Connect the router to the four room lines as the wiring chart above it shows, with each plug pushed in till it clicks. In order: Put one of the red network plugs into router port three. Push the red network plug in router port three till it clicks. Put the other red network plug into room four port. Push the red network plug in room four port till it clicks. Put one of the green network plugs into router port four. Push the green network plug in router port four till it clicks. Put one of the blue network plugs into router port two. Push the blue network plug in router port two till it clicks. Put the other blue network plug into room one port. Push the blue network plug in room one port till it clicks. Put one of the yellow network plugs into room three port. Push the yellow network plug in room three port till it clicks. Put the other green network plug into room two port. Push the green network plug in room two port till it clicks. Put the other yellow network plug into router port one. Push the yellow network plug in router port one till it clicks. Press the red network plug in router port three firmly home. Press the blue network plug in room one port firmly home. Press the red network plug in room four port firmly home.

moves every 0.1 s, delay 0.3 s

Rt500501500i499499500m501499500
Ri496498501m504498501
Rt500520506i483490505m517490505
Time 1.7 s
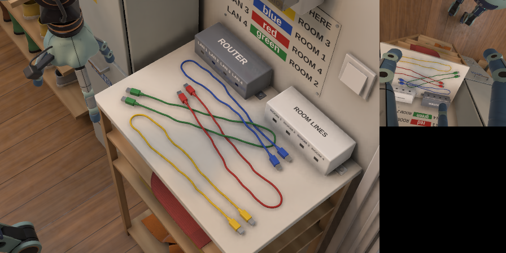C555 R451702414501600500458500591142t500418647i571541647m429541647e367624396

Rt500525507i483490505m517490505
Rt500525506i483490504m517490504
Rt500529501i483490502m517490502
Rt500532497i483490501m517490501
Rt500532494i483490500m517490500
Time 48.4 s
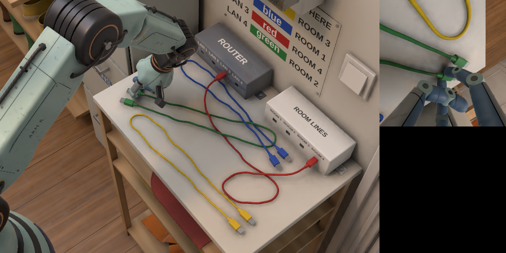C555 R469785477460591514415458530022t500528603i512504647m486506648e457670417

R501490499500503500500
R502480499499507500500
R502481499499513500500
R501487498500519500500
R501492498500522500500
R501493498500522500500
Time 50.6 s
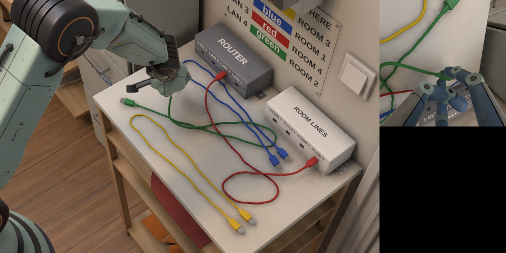C555 R493774471509591541520458588021t500528603i512503647m486505648e451651402

R524502499499522500500
R525505501500523500500
R527509505500522499500
R529511509500521499500
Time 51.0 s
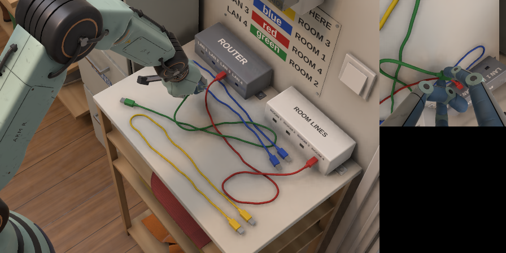C555 R503774470521591536545458579021t500528602i512503647m486505648e452652403

R524511510500517499500
R518509509500512499500
R509504505
R503501501500502500500
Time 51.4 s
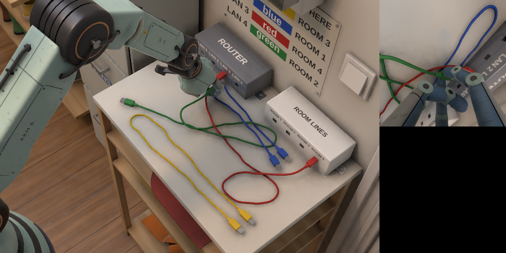C555 R515778473531591529567458561021t500528603i512503647m486505648e455658408

hold
hold
R505499499500501499500
R510497499500502499500
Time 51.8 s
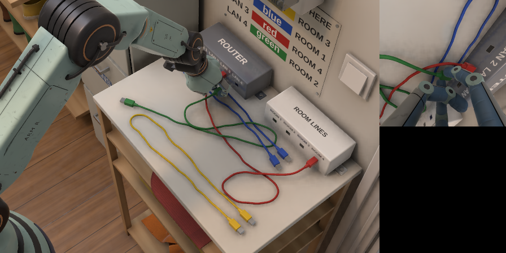C555 R518780474533591526572458556021t500528602i512503647m486505648e457663411

R512496499500502500500
R511497499500502500500
R508498501499502500500
R505500502
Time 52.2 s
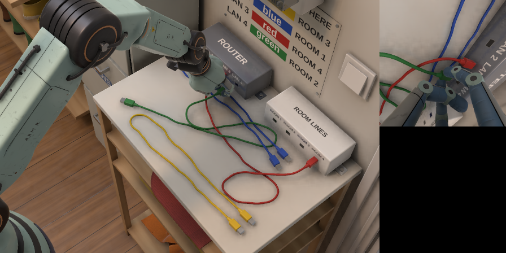C555 R521779474534590525572457554021t500528602i512503647m486505648e457663410

R504500503500500500500
R503500502
R503500502
R503500503
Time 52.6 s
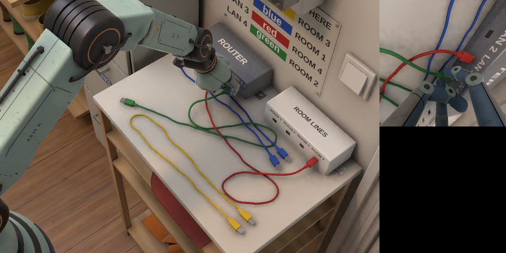C555 R524778474535591524574458553021t500528603i512503647m486505648e459664411

R504500504
R505500504
R506501504
R506501504
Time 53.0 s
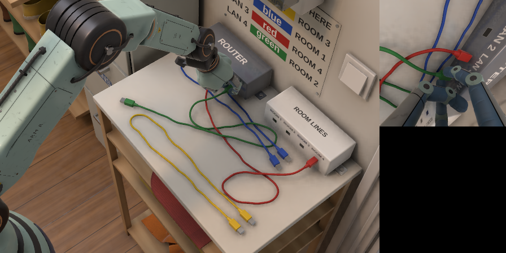C555 R525778475535591524574458553021t500528602i512502647m486504647e459665411

R504501503
hold
R500500500
R498501499
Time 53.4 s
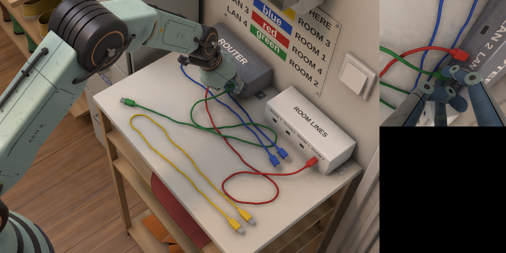C555 R527778477534591524574458553020t500528603i512499646m486501647e460667412

R498501499
hold
hold
hold
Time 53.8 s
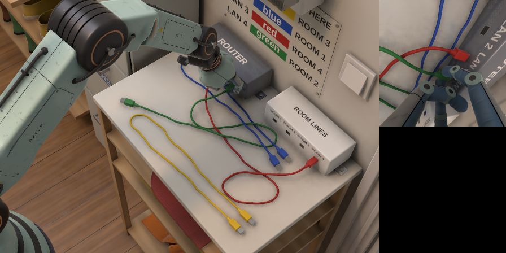C555 R526778476535591524574458553020t500528602i512501646m486502647e460666411

Ri507504499m492505500
Rm493504499
Ri507504499m493504499
Rt500500497i509505500m496502500
Ri503504501m500501501
Ri500503501m502502501
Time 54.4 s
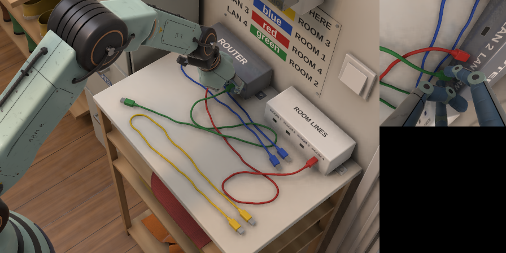C555 R526778476535591524573458553028t500528603i517504646m481506646e460666411

Ri497502501m503502500
Rt500500501m502502500
Ri498501500
Rt500500502i499501500m501501500
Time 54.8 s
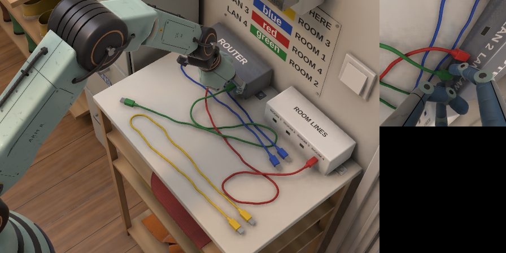C555 R526778476535591524573458553033t500528600i521509646m479508647e460666411

hold
Rt500500502
R500500499500500501500t500500501
R498500498497500504500
R497500497494499508500
R496501498492498511500
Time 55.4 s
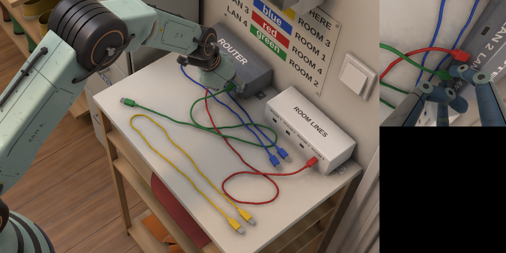C555 R526778476535591524573458553031t500528602i518510647m482510647e460666411

R496501498492498512500
R496501497492498511500
R496500497493499510500
R497501498496499506500
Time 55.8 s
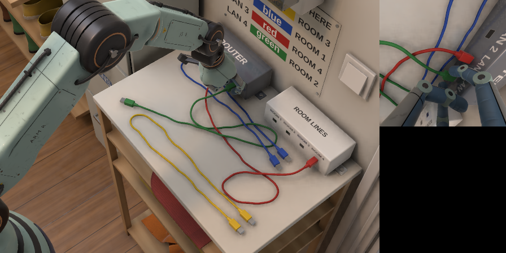C555 R525778475525595518576470557031t500528602i518510647m482510647e461669412

hold
R500500500
hold
Ri492496500m508495500
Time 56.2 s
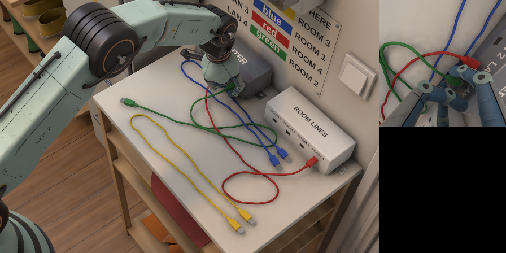C555 R523779474511599509578486561031t500528602i518510647m482510647e464674414

Ri493496501m507496501
Ri492496500m508495500
Ri495497499m505497499
Ri496498499
